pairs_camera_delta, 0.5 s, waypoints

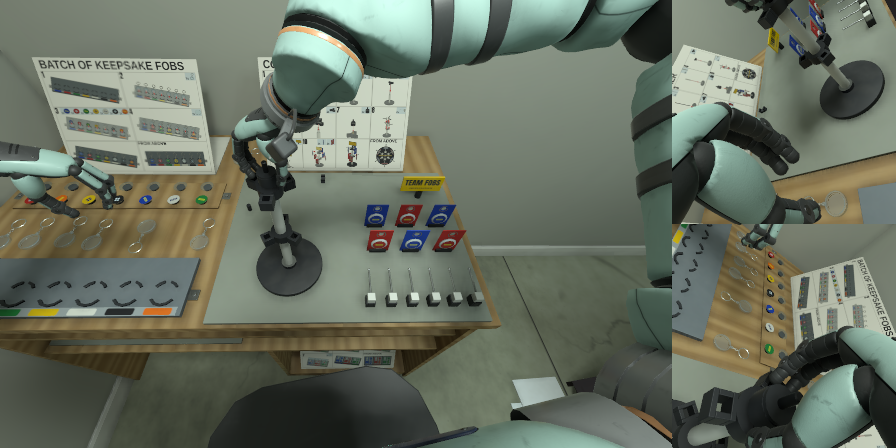R -102 -73 387, -1 60 80, -88 -39 28, 36, tips 12 15 104, 20 63 105, 5 63 105. L -372 -27 395, -1 61 79, -86 40 -32, 31, tips 13 -18 105, 20 -61 106, 6 -61 106. Base. Head -10 48. Camera 552, 2 -61 -79

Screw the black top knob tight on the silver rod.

R: position x=+0 y=+0 z=+0 rotation rx=-0.3 ry=+0.1 rz=+0.3 grip=-11 thumb thumb_x=+0 thumb_y=+6 thumb_z=+0 index index_x=+0 index_y=-5 index_z=+0 middle middle_x=+0 middle_y=-4 middle_z=+0 | L: position x=+0 y=+0 z=+0 rotation rx=+0.0 ry=+0.0 rz=+0.0 thumb thumb_x=+0 thumb_y=+0 thumb_z=+0 index index_x=+0 index_y=+0 index_z=+0 middle middle_x=+0 middle_y=+0 middle_z=+0 | base forward=+0 left=+0 turn_left=+0.0
